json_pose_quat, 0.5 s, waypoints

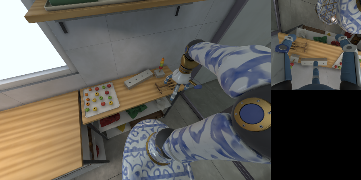R 332 -119 267, 0 0 -100, 0 100 0, 121, tips 0 -69 151, 59 34 150, -59 34 150. Base. Camera 12 144 736, 58 -6 -81, -10 -99 0
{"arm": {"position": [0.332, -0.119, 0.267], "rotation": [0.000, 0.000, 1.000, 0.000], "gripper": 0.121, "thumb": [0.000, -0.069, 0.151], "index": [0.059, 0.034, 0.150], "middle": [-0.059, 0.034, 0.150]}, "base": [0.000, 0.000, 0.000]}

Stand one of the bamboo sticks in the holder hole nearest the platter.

{"arm": {"gripper": 0.049, "thumb": [0.000, -0.038, 0.151], "index": [0.028, 0.016, 0.150], "middle": [-0.020, 0.012, 0.149]}}
